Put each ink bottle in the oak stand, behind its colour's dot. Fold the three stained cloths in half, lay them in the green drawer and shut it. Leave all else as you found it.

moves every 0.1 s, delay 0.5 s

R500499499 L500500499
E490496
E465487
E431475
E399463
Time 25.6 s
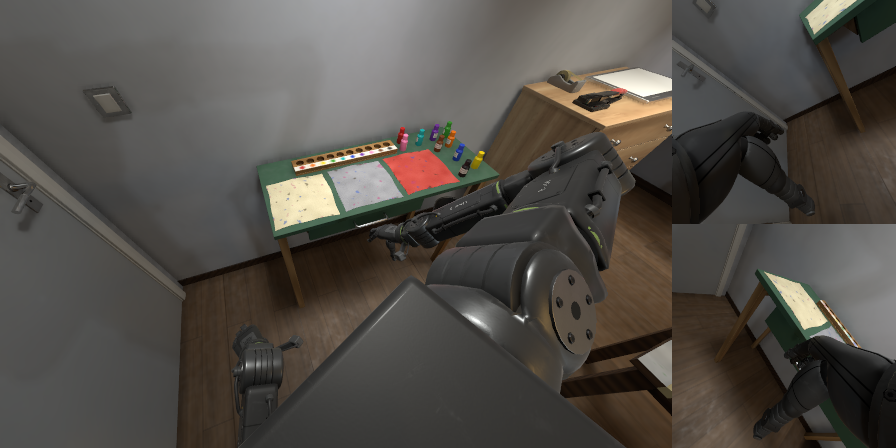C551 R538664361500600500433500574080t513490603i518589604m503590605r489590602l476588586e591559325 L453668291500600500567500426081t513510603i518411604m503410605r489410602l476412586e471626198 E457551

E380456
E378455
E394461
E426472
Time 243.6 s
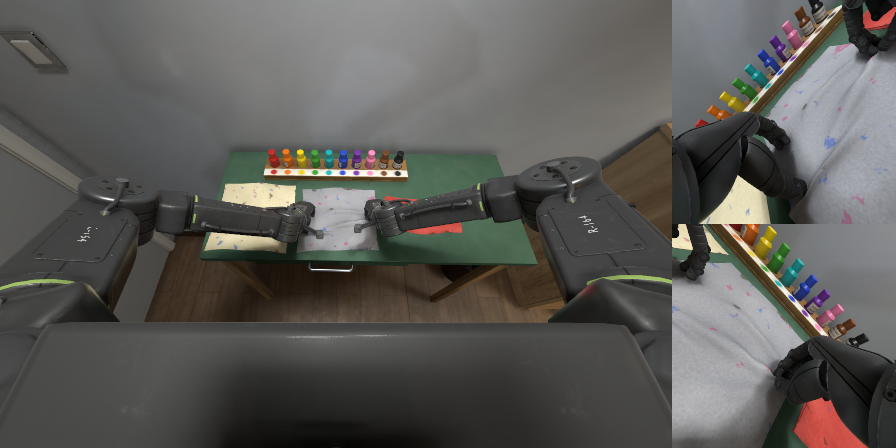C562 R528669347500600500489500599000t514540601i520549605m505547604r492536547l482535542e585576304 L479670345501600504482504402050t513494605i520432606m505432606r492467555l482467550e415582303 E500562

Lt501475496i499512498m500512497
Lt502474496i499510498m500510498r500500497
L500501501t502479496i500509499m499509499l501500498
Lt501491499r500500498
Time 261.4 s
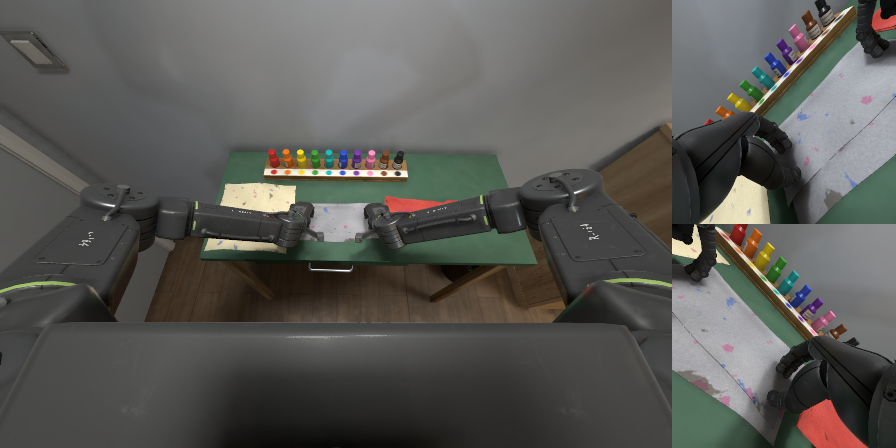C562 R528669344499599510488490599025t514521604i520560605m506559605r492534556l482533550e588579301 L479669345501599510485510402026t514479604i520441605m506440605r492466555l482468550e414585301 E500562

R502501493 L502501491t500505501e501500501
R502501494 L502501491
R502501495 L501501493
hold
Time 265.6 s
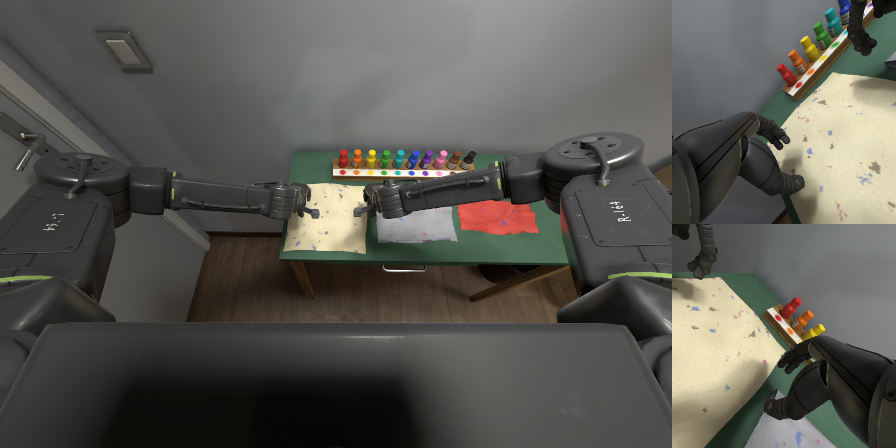C562 R527654350501600500488500599043t512511604i520567605m506567605r492534556l482533550e590567306 L478655350501600502483502402044t513489605i520432605m506432605r492466555l482468550e412572305 E500562

hold
hold
hold
hold
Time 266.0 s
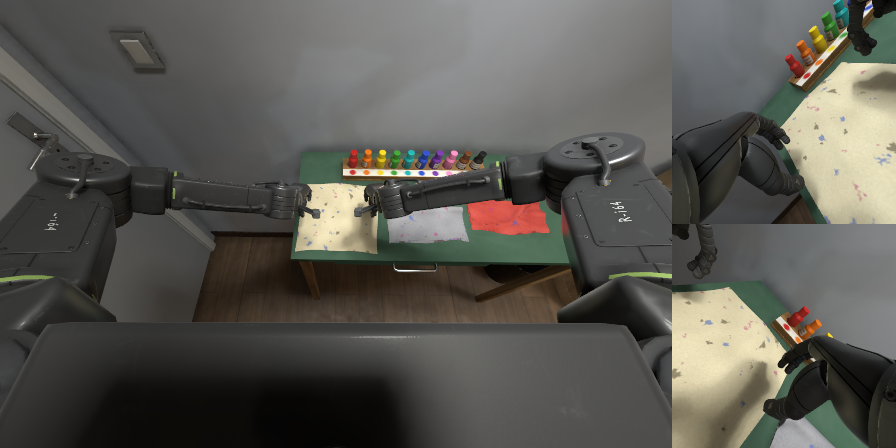C562 R527654350500600500488500599043t512511604i520567605m506567605r492534556l482533550e589567306 L477655350500600502483502402044t513489605i520432605m506432605r492466555l482468550e412572305 E500562

hold
R501508499 L502508500
R501518499 L502517501
R500527499501501500500 L503526503
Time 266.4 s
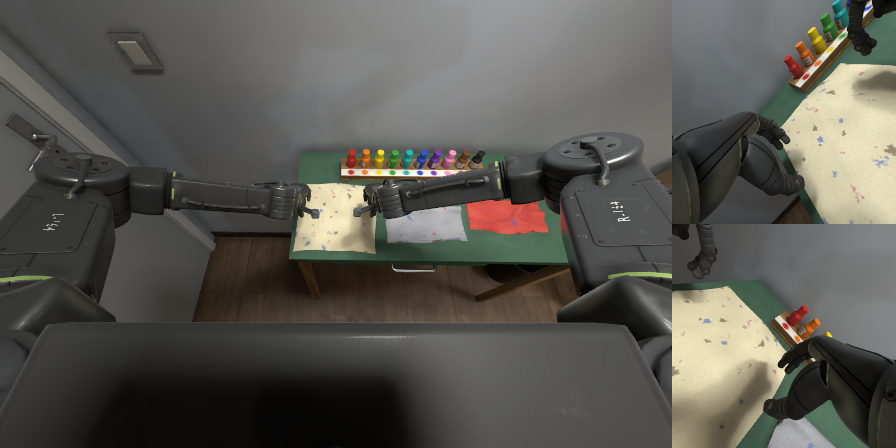C562 R526654350500600500488500599043t512511604i520567605m506567605r492534556l482533550e588567306 L477655350500600502483502402044t513489605i520432605m506432605r492466555l482468550e411572305 E500562

R500530499 L503528504501500500500
R500525498 L502524502
R500518498500501501500e492512499 L501518500
R500512499e494507500 L501511500
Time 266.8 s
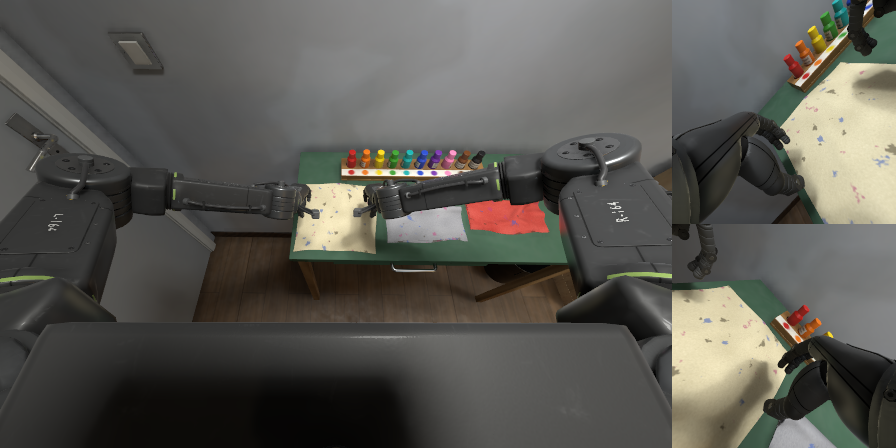C562 R526657350500600500488500599043t512511604i520567605m506567605r492534556l482533550e587568306 L477657351500600502483502402044t513489605i520432605m506432605r492466555l482468550e412574305 E500562

R500509499e494505501 L501509499
R500508499 L500507500
R500507499 L500507499
L500505499
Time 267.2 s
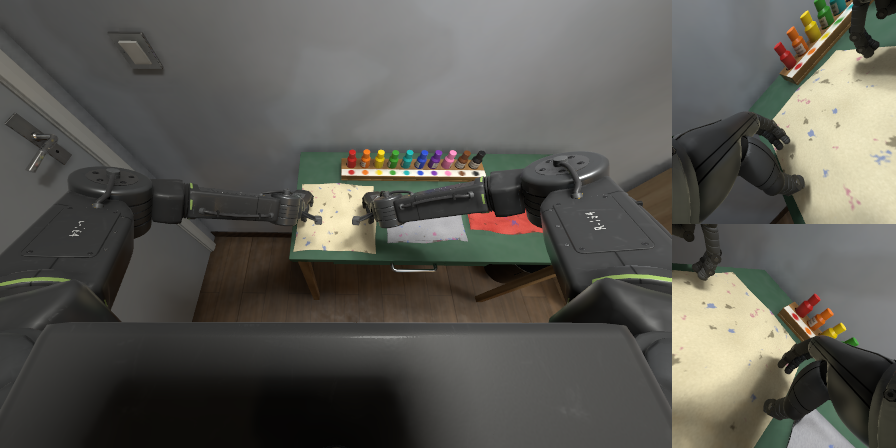C562 R526666350500600500489500599043t512511604i520567605m506567605r492534556l482533550e585575305 L478666352500600502483502402044t513489605i520432605m506432605r492466555l482468550e415580304 E500562

hold
hold
hold
Rt500505500i500498500m500498500r500500499 Lt500497500i500501500m500501500
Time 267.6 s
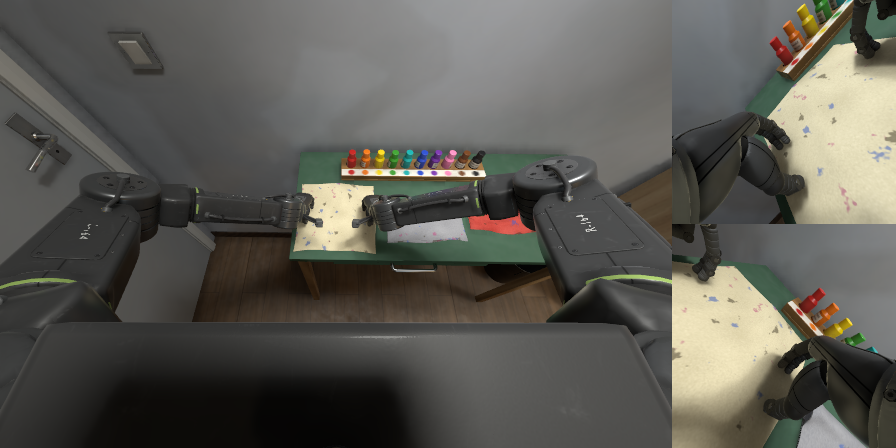C562 R526669350499600500489500599043t512511604i520567605m506567605r492534556l482533550e583577305 L478669352500600502483502402044t513489605i520432605m506432605r492466555l482468550e417582303 E500562

Rt501514498i499493499m499494499r500500498l500501499 Lt501490499i500505500m500505499r500500499l500500499
Rt502522496i499489499m499490498r500500497l501500498 Lt501481497i499509499m499509498r500500497l500500498
Rt502522495i499489498m499489497l501500498 Lt502475494i499511498m499511497l501500498
Ri499491498m500491498r500500498l501500498 Lt502478494i499510498m500510498r500500498l501499498
R500500499t499486503i501504501m501505502r500500502l500500502 L500499500t499511502i501496501m500496502r500500502l500500501
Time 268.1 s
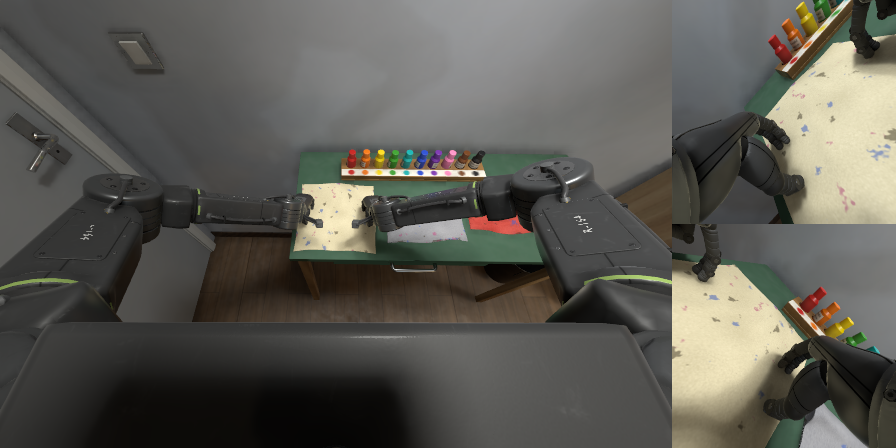C562 R526670350499600500489499599043t512511604i520567606m506567605r492534556l482533550e583577305 L478670352500600502483502402043t512488604i520432605m506432605r492466555l482468550e417582304 E500562

Ri501508502r500500502 Lr500500502l500500502
Ri501510502l500500502 Li501491502
Rt499493501i501509501r500500501l500500501 Lt500508501r500500501l500500501
R500500500t499498501i501504501m500501501 Lt500501501i500501500m500501500
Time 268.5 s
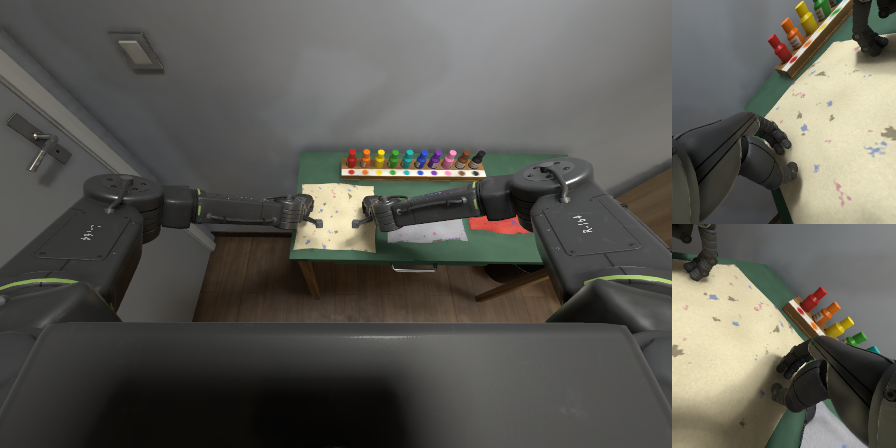C562 R526670350499600500489500599009t514534600i519556604m505556603r492534553l483533548e583577305 L478670352500600502483502402010t514466600i519443604m505444603r492466553l483467548e417582303 E500562

R500498500t500503500i501500500 L500498499t500498500
R500495499t500511498i500495499m500496499r500500499l500500499 L500495499t501489499i499507499m500505499r500500499
R500494499t500508498m500497499 L500494499t501492499i499504499m500503499
Rt500498500i499501500m500502500 Lt500501500i500499500m500498500r499500500
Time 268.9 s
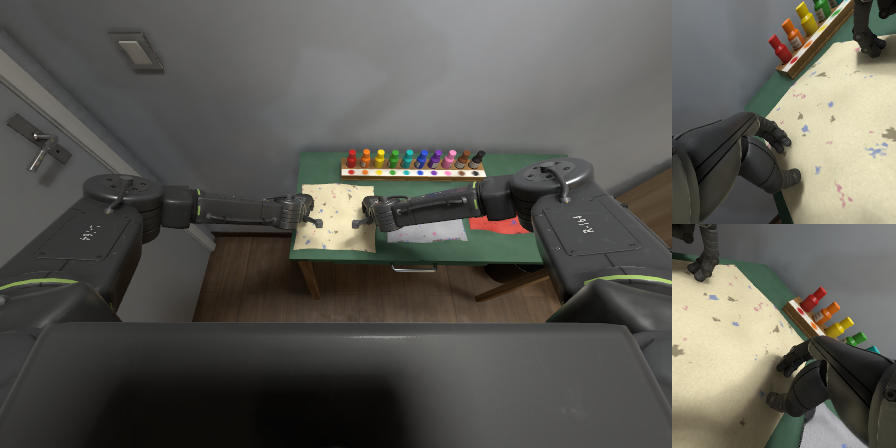C562 R526670350499600500489499599031t513518604i520562605m506562605r492534555l482533550e583577305 L478670352500600502483502402033t512482604i520436606m505437605r492466555l482467549e417582304 E500562

R500497499t500488501i500507500m500507500r500500501l500500501 L500497499t500512501i501492500m500492501r500500501
Rt500486501i500508500m500508500 Lt499514501i501492500m500492501
Rm500505500 L500499499
Li500498500
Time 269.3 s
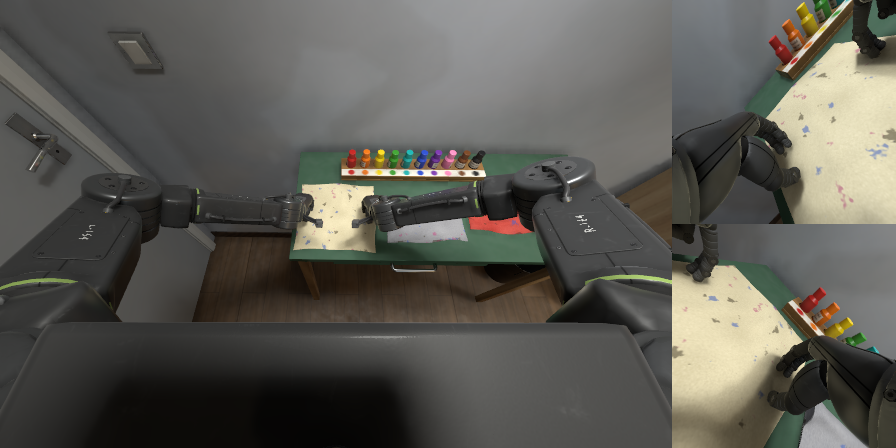C562 R526668350499600500489500599021t513525603i520559605m506559605r492534555l482533549e584576305 L478669352500600502483502402021t513475604i519441605m505441605r492466554l482467550e417582303 E500562

hold
hold
hold
hold
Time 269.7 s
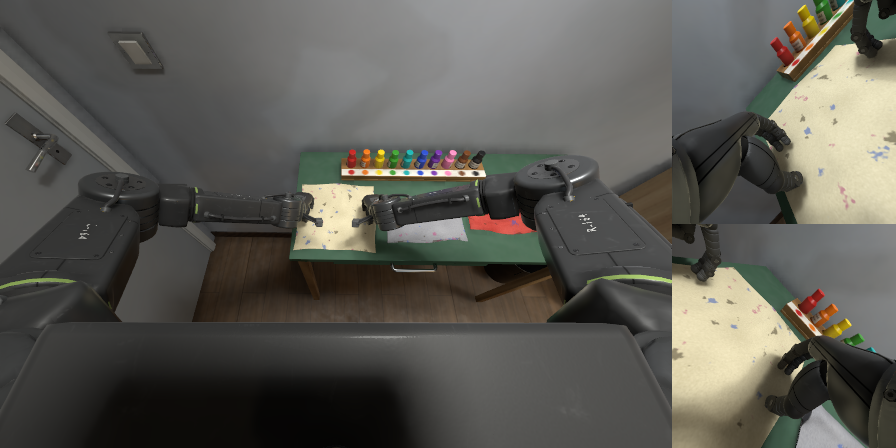C562 R526668350499600500489500599041t513513604i520567605m506567605r492534556l482533550e584576305 L478668352500600502483502402041t512487605i520433605m505433606r492466555l482467550e416581303 E500562

R500501498 L499501498
R500503498 L499503498
R500504498500500499500 L499504498
R500504499 L500504498
hold
R500502499 L500502499
Lt501500500
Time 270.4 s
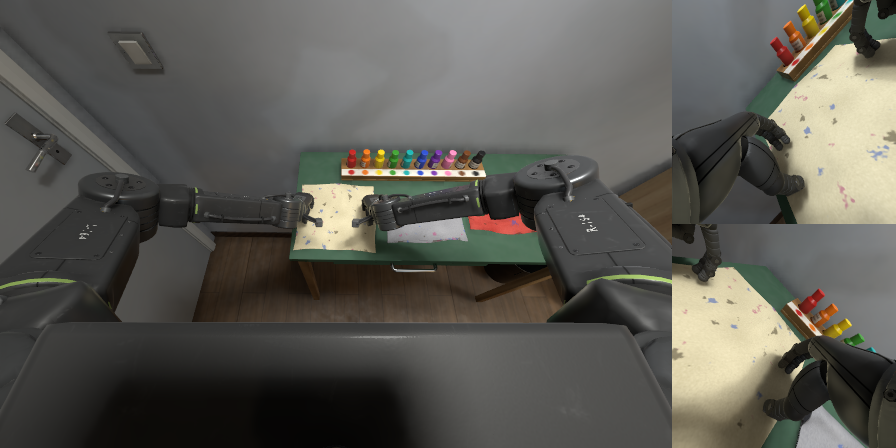C562 R526668350499600500489500599044t513511604i520567605m506568605r492534556l482533550e584576305 L478669352500600502483502402044t512489605i520433605m505433606r492466555l482467550e416582303 E500562

hold
hold
Rt500503500i500498500m500498500 Lt501498500i500502500m500502500
Rt500506500r500500499 Lt501491499i499504500m500504499r500500499
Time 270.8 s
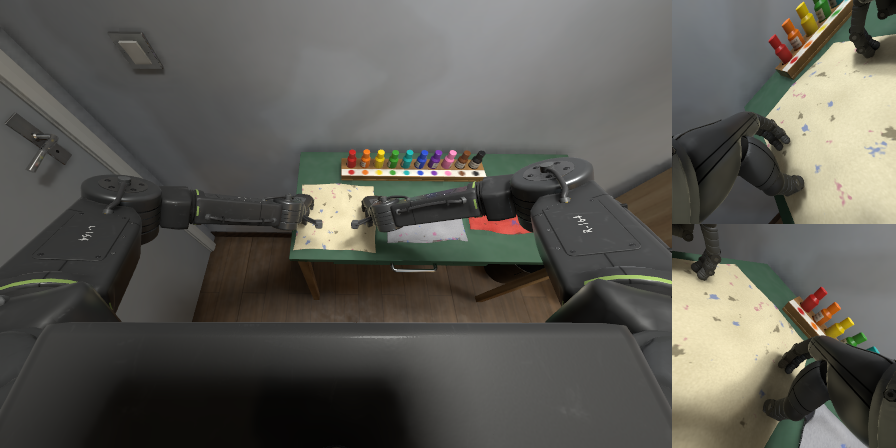C562 R526670350500600500489500599044t513511604i520567605m506568605r492534556l482533550e583577305 L478670352500600502483502402044t512489605i520433605m505433606r492466555l482467550e417582303 E500562

Rt501514499i499494500m500494499r500500498l500500498 Lt502482497i499508499m500508498r500500498l500500498
Rt501522496i499490499m499489498r500500497l501500498 Lt502475495i499511498m500511497r500500497l501500498
Rt502523495i499489499m499489498 Lt502478495i499510499m500510498
Rt501517495i500489498m500491498r500500498l501501498 Lt499510502i501496501m500496502r500500502l500500502
Rt500504500i500492499m500496500r500500498l501500498 L500499499t499517504r500500502l500500502
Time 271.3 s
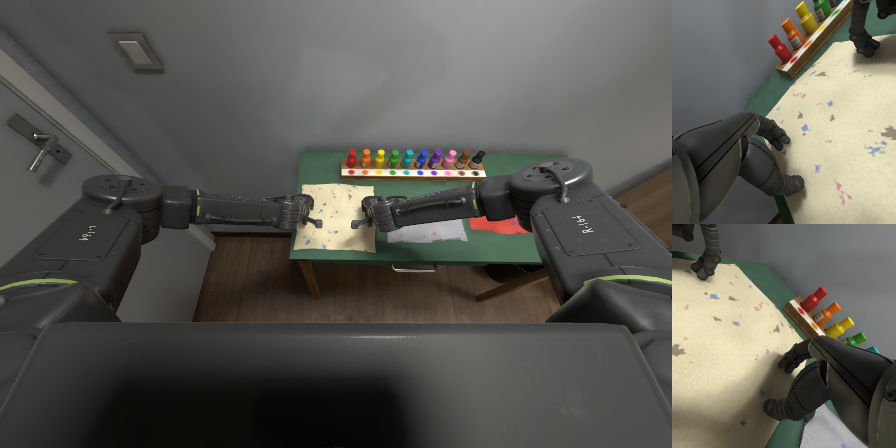C562 R526670350500600500489500599042t513512604i520566605m506568605r492534556l482533550e583577305 L478670352500600502483502402041t512488604i520434605m505434605r492466555l482467550e417582303 E500562

R501500498t499495503i500497500m500499501r500500498l500500498 Li501491501
Rt499492503r500500498l500500498 Lt500510502i501494501r500500501
Rt499494502i500500501m500500501r500500498l500500498 Lt500508501i500499500m501498500
Rr500501499l500501499 L500500499t500508501i500502500
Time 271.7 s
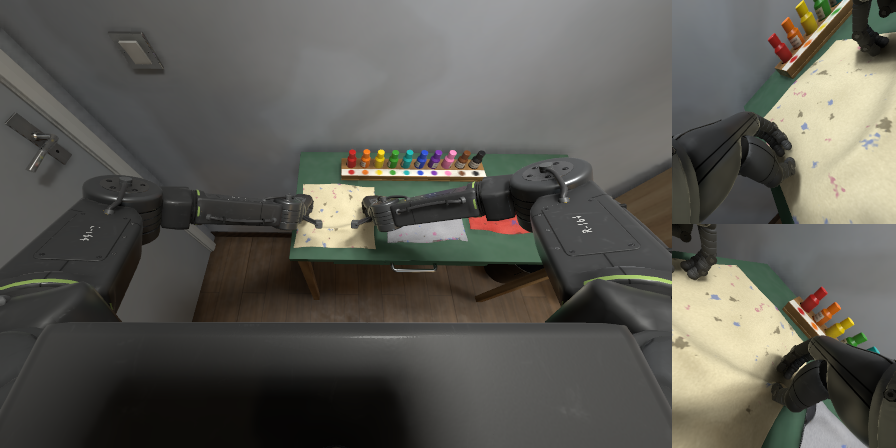C562 R526670350500600500489500599008t514535600i519557604m505555603r492534553l483533548e583577305 L478670352500600502483502402012t513469601i519444604m505444604r492466553l482467548e417583303 E500562

R500500499 L500500499t500509501
Ri500499500 Li500501500
Rm500499500 Lt499508500m499501500
Rl500500501
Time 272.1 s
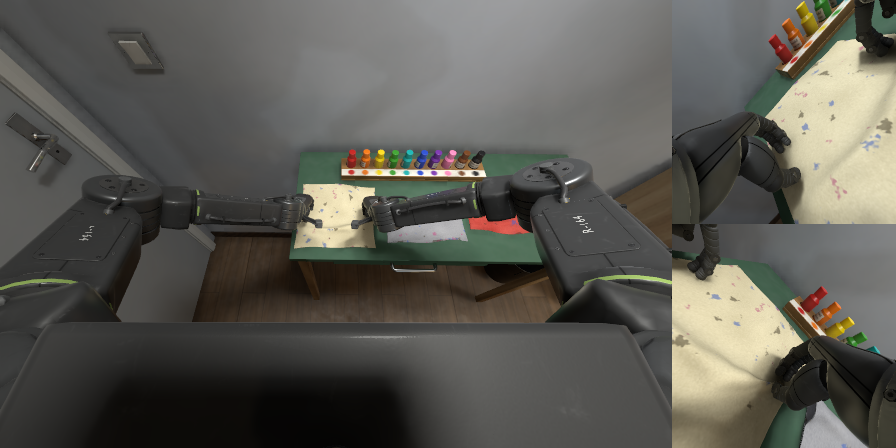C562 R526670350500600500489500599012t513529603i519553604m505554604r492533550l482533545e583577305 L478670352500600502483502402031t513480604i520436605m505437605r492466555l482467550e417582303 E500562

hold
Rr500500501 Lt500502500i500502500m500502500
Rt501506498i500497499m500497499 Lt500498500
Rt502514495i499493498m500493498r499501500 L500501499t501488498i499506499m500505498r500500499l500500499
R500501499t502518493i499490497m500492497r499501498l500500499 Lt502478495i499510498m500509497r500500497l500500498
Rm500493498l500500498 Lt502475493i499511497m500510496l501500498
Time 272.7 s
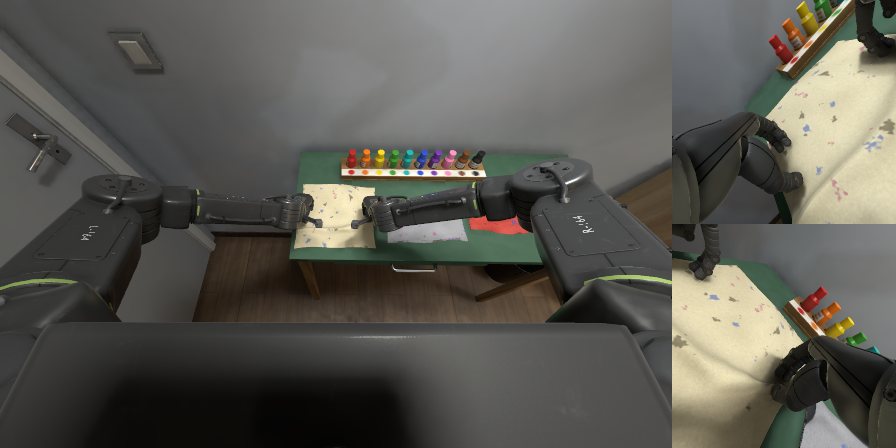C562 R526670350500600500489500599012t513529603i519553605m505553604r492534550l482534546e583577305 L478670352500600502483502402036t513486604i520437605m505437605r492466555l482467550e417582303 E500562

R500500500i499493498r500501498 Lt502482495i499509498m500509498r500500498l501500498
Rt501512495m500492497r500501498l500501498 Lt499510504i501496502m500497503r500500503l500500502
Rt501513495i499493498 Lt499509505i501496502m500497503r500500502l500500502
Rt501514494i499492497m499492496 Lt498512505i501496502m500497503r500500502
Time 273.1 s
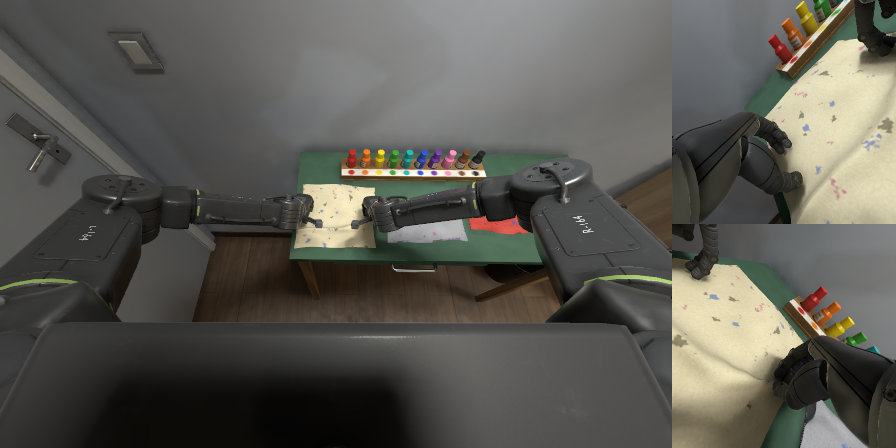C562 R526670350500600500489500599000t514536601i519548603m505550603r491535550l482534546e583577305 L478670352500600502483502402020t513476603i519444604m505443603r492466554l482467549e417582303 E500562

Ri499491497m499491496 Lt499506502
Rt501514494 L500500500t499503502
R500500500 Lt500499500i500501500m500501500
Lt500490497i499505498m500505498r500500499l500500499
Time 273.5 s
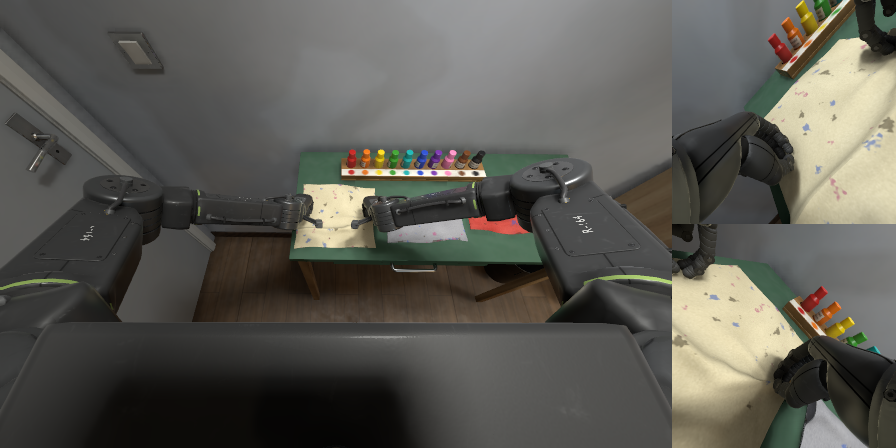C562 R526670350500600500489500599000t514537601i519548604m506549604r491536547l481535543e583577305 L478670352500600502483502402010t514470603i519448604m505447604r492466555l482467549e417583303 E500562

R500501500t501515493i498491497m499490496 Lt501484494i499509498m500508497r500500497l500500498
Li499507498
Ri498491496 Lt502487494i499507498m500506497r500500498l501500498
R500501500t501517492i499491496m500490495 Lt499511504i501497501m500497502r500500502l500500501
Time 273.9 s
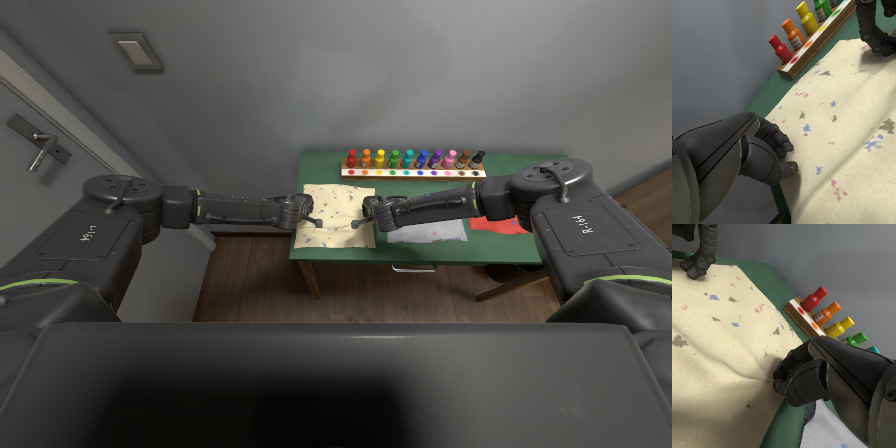C562 R526670350500600500489500599000t514537602i520547604m505549604r491536547l481535543e583577305 L478670352500600502483502402012t513471604i520446605m505447605r492466555l482467550e417582303 E500562

L500499500t499511504r499500503l500500503
Lt500502501i500501500m500500501r499500502l500500501
Lt500503501i500501501m500501501r500500501l500500501
Lt500496499i500501500m500501500
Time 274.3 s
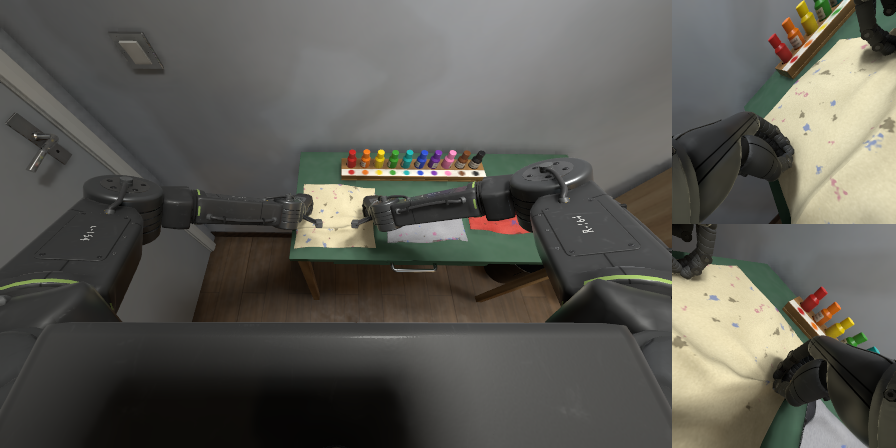C562 R526670350500600500489500599000t514536602i519547604m505548605r491536547l481535543e583577305 L478670352500600502483502402000t514459600i519452604m505454603r492466552l482467548e417583303 E500562

Lt501489496i499504498m500505498r500499498l500499499
Lt502480491i499509496m499509495r500500497l501500498
Ll501500498
L500500500t499509504i501496502m500497502r500500502l500500502
Lt499506504i500501502m501500503r500500503
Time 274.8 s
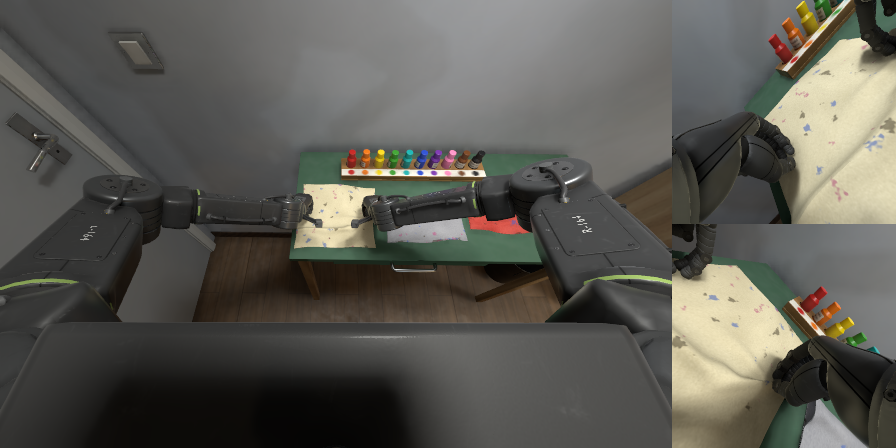C562 R526670350500600500489500599000t515536602i520546604m506548605r491536547l481535543e583577305 L478670353500600502483502402001t513466603i519452605m505453605r492467555l482468549e417582303 E500562

Lt499504503l500500502
Lt500498501i500504500m501504500
Lt500496500i500506499m500505500
Lt500495500m500505500
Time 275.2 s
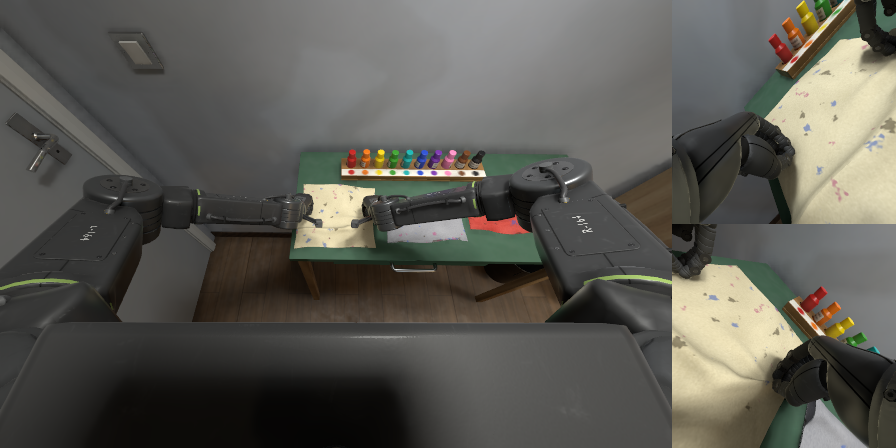C562 R526670350500600500489500599000t515536602i520546604m506548605r491536547l481535543e583577305 L478670353500600502483502402000t513458601i520454604m504457603r492466552l483467548e417583303 E500562

Li499505499m500505500
Lt500492498m499505498
Lt501481493i497509496m499509495r500500498l500500498
Lt502473488i495513494m498513492
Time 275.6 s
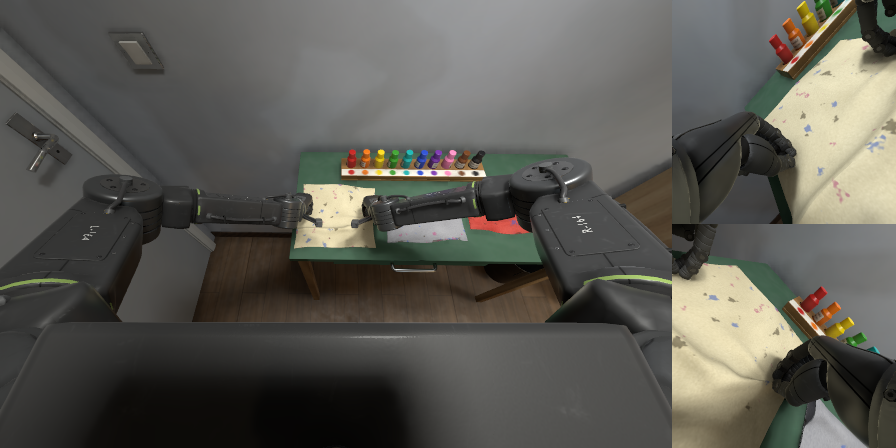C562 R526670350500600500489500599000t515536602i520546604m506548605r491536547l481535543e583577305 L478670353500600503483503402000t513464605i520456606m506457605r492466555l482467550e417582304 E500562

Lt503472487i495513494m497514492r500500497l501500498
Ll501500498
Lr500500498
Lr500500498l500500498
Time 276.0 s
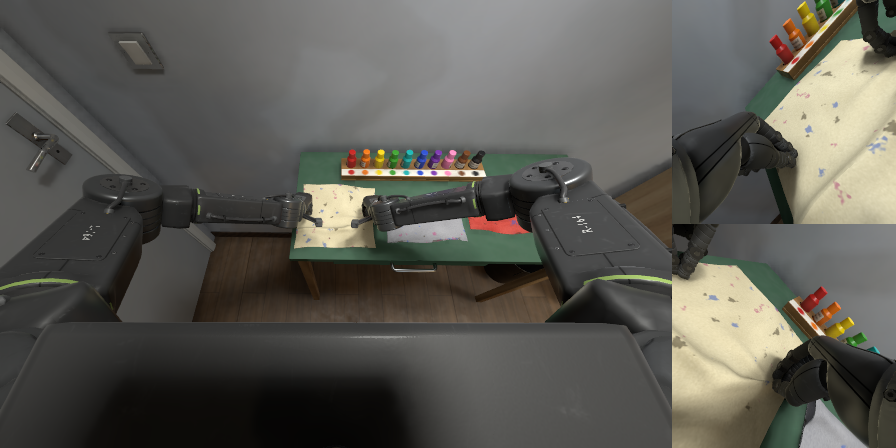C562 R526670350500600500489500599000t515536602i520546604m506548605r491536547l481535543e583577305 L478669353500600503483503402000t513463605i521458606m505459606r492466555l482467550e417582304 E500562

Lr500500498l500500498
Lr500500498
Lr500500498l500499498
Lr500499498
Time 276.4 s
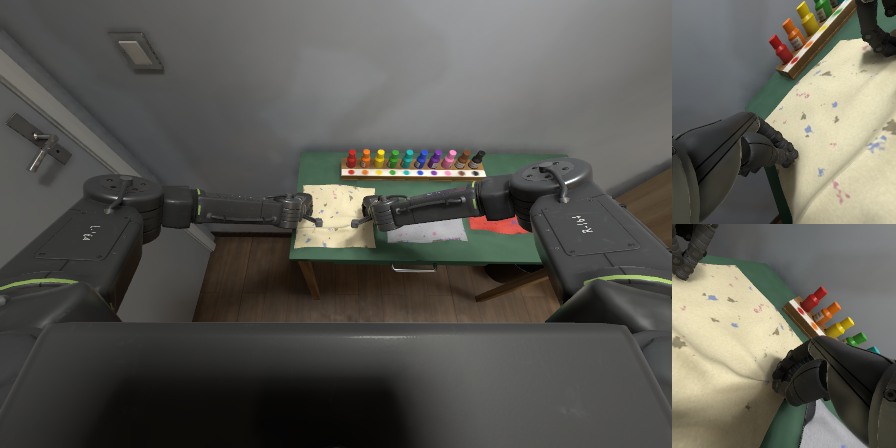C562 R526670350500600500489500599000t515536602i520546604m506548605r491536547l481535543e583577305 L478670353500600503483503402000t514459604i521459605m506461605r492467551l482467546e417582304 E500562

hold
Ll500499499
Lr499499499
Ll500499499
hold
Lr500499499
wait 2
Lr500499500
hold
L499499498
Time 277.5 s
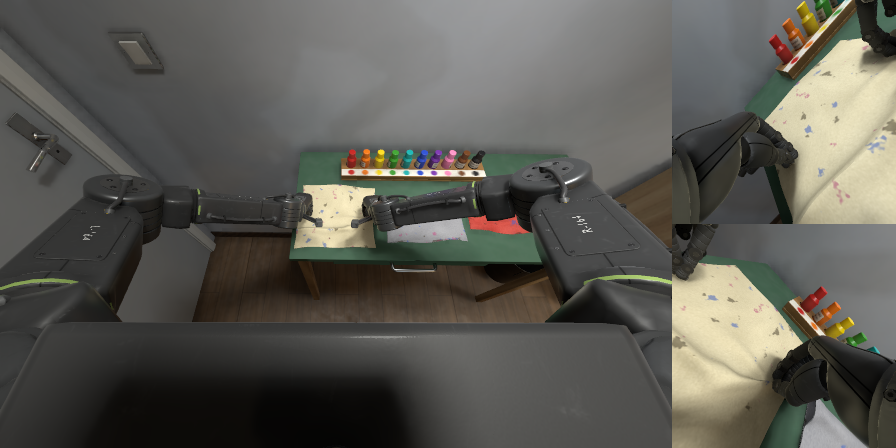C562 R526670350500600500489500599000t515536602i520546604m506548605r491536547l481535543e583577305 L478670353500600503483503402000t514459604i521459605m506461605r492464547l482465543e417582304 E500562

L499496498
L500494497
L501493494499500500500
R500501500 L501495494t501481491i496508496m499507495r500500501
Lt499503500i500493501m501489501r500502503l500500502
L500499498t499528501i502475501m501473501r500501504l501502505
Lt501532501i501471500m501467501r500502506l501502506
Lt500530500i499479499m501477500
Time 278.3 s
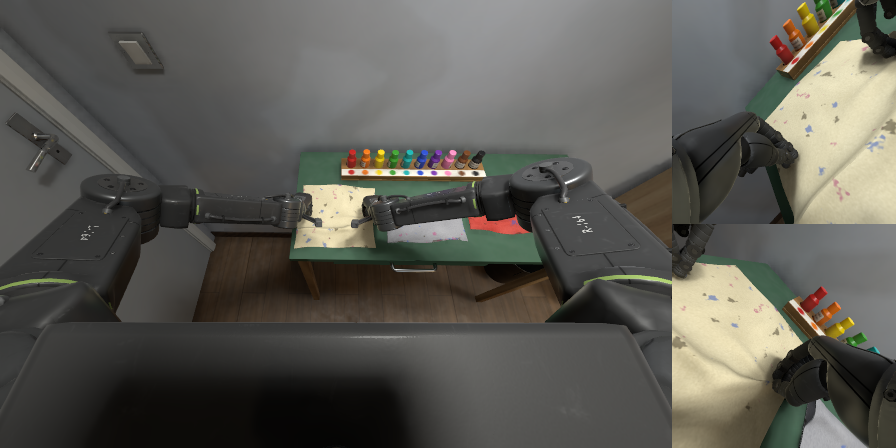C562 R526670350500600500489500599000t515536602i520546604m506548605r491536547l481535543e583577305 L478668352500600502483502402000t514460604i521459605m506462605r492464547l482465543e416582303 E500562

Li498489499m500489499r500501504l500500503
Lr500500502
hold
hold
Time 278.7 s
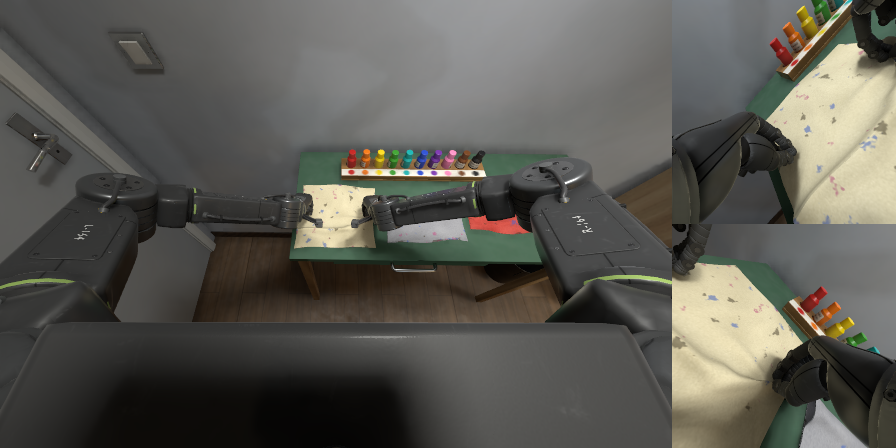C562 R526670350500600500489500599000t515536602i520546604m506548605r491536547l481535543e583577305 L478667351500600502483502402015t513472606i522444607m505444606r492465551l482466546e416581303 E500562

hold
hold
L500502499
L500505500
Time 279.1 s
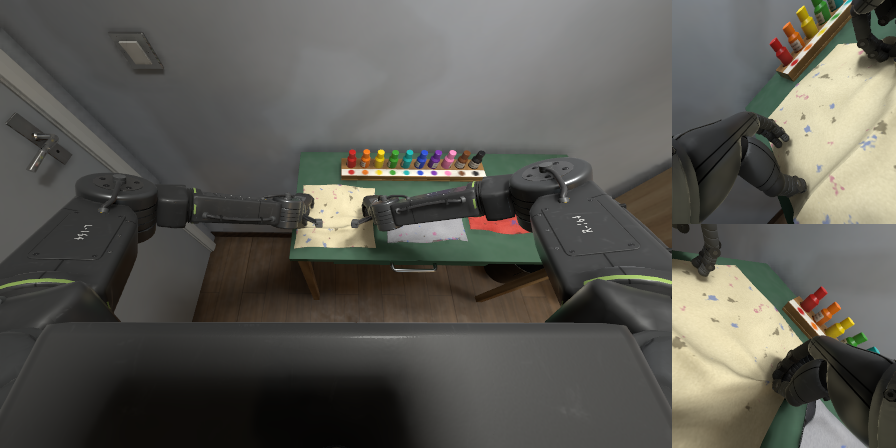C562 R526670350500600500489500599000t515536602i520546604m506548605r491536547l481535543e583577305 L478667351500600501483501402053t513493605i520427606m505428605r492466555l482467550e416581303 E500562

L500506500
L500505500
L501504499
L500503499
L500502499
Lt500501500
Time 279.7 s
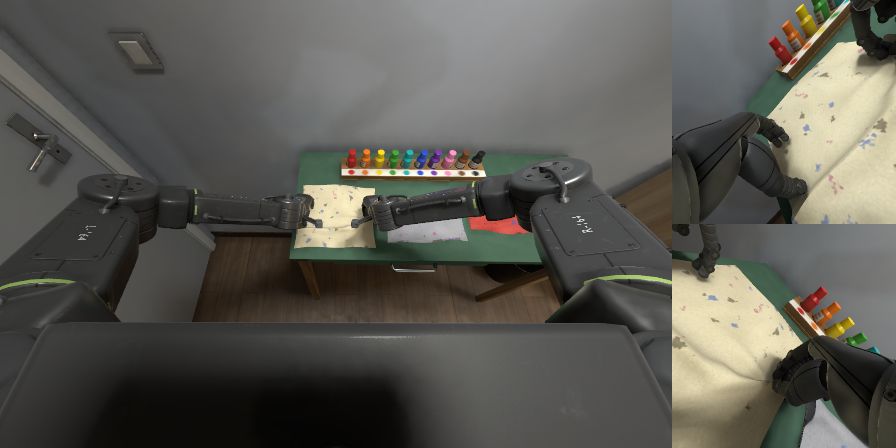C562 R526670350500600500489500599000t515536602i520546604m506548605r491536547l481535543e583577305 L478669351500600501483501402054t513494605i520427606m505427605r492466555l482467550e416582303 E500562

hold
Lt500498500i500501500m500502500
Lt500494500m500503500
L500502499500500500500t501482499i499507500m500508499r500500498l500500498
Lt502470495i499513499m500514497
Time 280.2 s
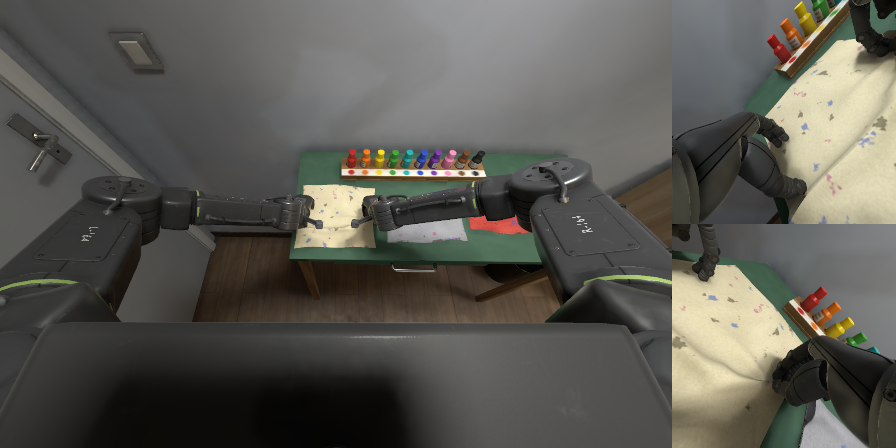C562 R526670351500600500489500599000t515536602i520546604m506548605r491536547l481535543e583577305 L478670351500600501483501402054t512494605i520427606m505428605r492466555l482467550e417583303 E500562

Lt503468493i499514498m500514497r500500497
Lt503473493i499513498m500512498l501500498
Lt500493498r500500498
Ri498491497 Lt499504502i500507499m500503501r500500498l501500498
Lt499508504i500504500r500500498l500500498
Lt499507503r500500498
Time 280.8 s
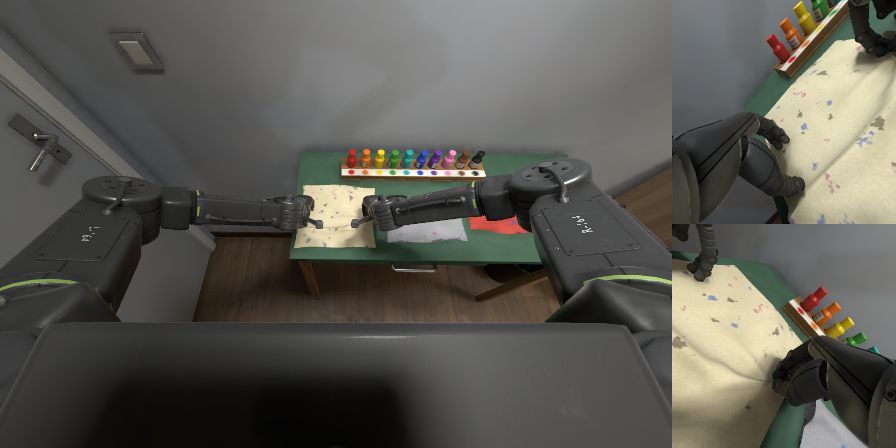C562 R526670351500600500489500599000t515536602i520546604m506548605r491536547l481535543e583577306 L478670351500600501483501401027t513477603i519436605m505438603r492466554l482467549e417583304 E500562

Rt501516493i497491496 L500501499t499506502i500501500m500499501
Rm499495498 Lt499510502i501497501m500495502r500500501l500500501
Lt499515502i501493501m500490502r500501503l500500503
Rt499494504i500498501m501500503r500498508l501498507 Lt500515502i501491501m500489501r500500505
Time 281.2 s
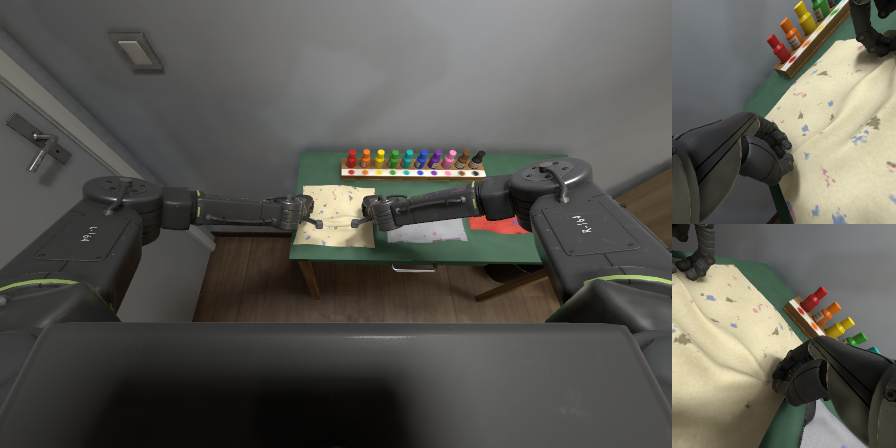C562 R526670350500600500489500599000t515536602i520546604m506547604r491536547l481535543e583577305 L478670351500600501483501402007t514465600i519443604m505447603r492466551l483467546e417583303 E500562

Ri501498501m501500503 Lt500514501i500490500m500490500
Rt500496503i501497501m501499502 Lt500513500i500492500m500492500r500499503l500500501
Rt500500501i500496499m500496500 Lt500513500i500495500l500500501
Rt499502501i500495499m500496500 Lt500512501l500500501
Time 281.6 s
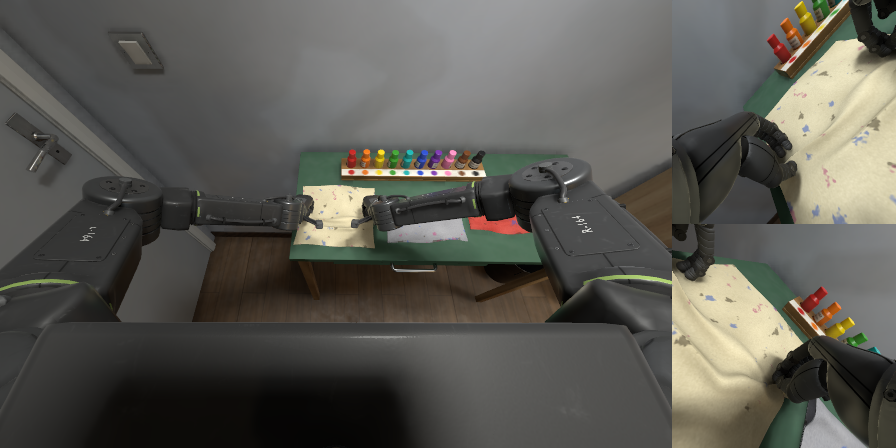C562 R526670350500600500489500599000t513543600i519545604m504543602r491536547l481535543e583577305 L478670351500600502483502402017t513474603i519443605m505444604r492466551l482467546e417583303 E500562

Rt499503500i499496499m500499500 Lt500502501i500500501m500500501l500500501
Rt500509496i497493497m499495497r500500499l500500499 Lt501489499i500505500m500505500r500500499
Rt501520491i495487494m499489494r500500497l500500498 Lt502477495i499511498m500510498r500500497l500500498
Rt502524488i494485493m498486492 Lt503469491i499516497m500515496
